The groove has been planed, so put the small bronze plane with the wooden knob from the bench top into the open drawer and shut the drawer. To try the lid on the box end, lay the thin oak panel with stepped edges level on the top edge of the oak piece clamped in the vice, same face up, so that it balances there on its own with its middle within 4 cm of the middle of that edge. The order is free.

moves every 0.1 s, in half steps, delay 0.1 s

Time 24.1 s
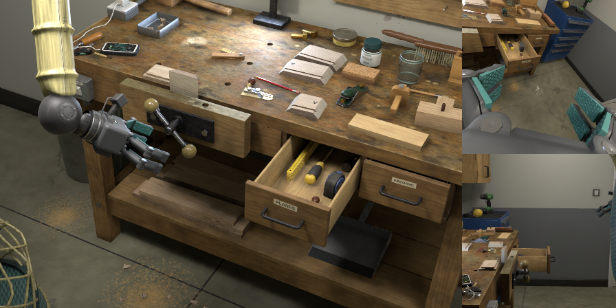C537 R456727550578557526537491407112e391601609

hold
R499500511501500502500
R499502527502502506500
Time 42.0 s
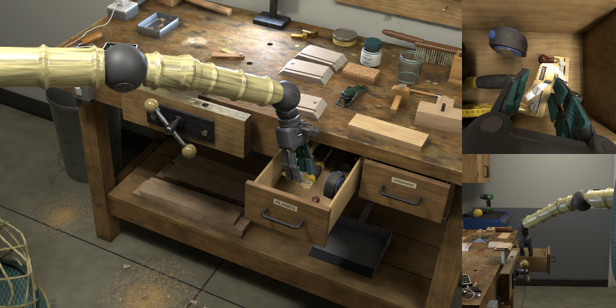C537 R548812635523594476428500430045e432711607

R501554502
R501536502
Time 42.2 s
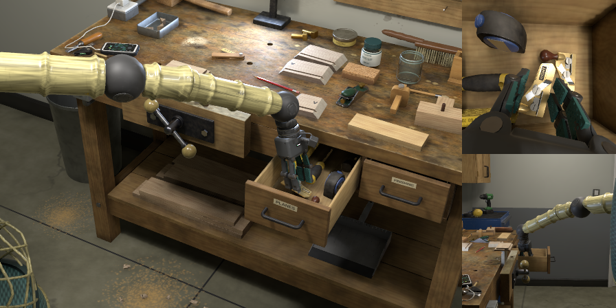C537 R548818635523594476428500430045e430720610

R500524500
R500510500
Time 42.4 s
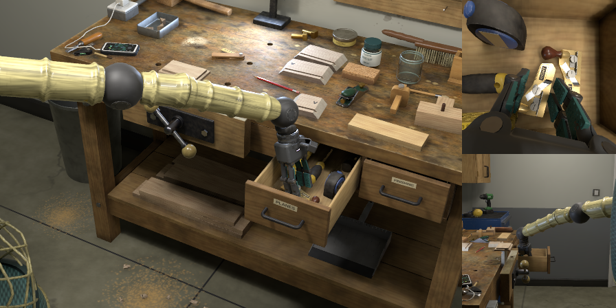C537 R548821635523594476428500430045e428725612

R500502500500500500511
hold
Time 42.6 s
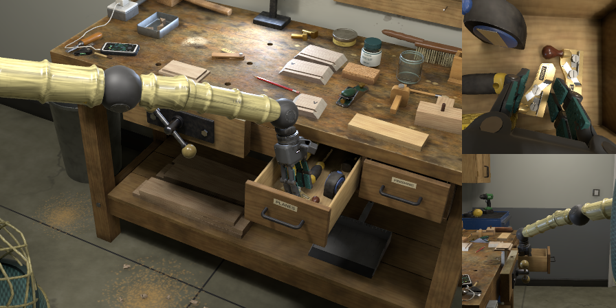C537 R548821635523594476428500430049e427726613

hold
hold
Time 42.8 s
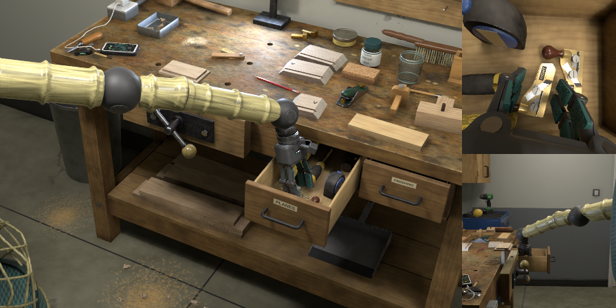C537 R548821635523594476428500430056e427727613

R498500501
hold
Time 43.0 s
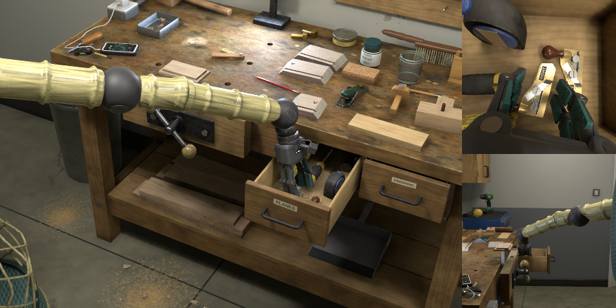C537 R548821635523594476428500430056e427726613

hold
R500482500
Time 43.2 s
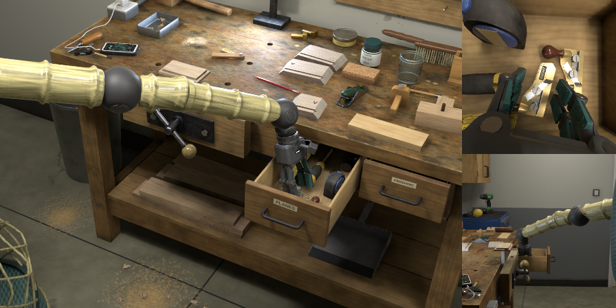C537 R548821635523594476428500430056e427726613

R500462500
R499436498
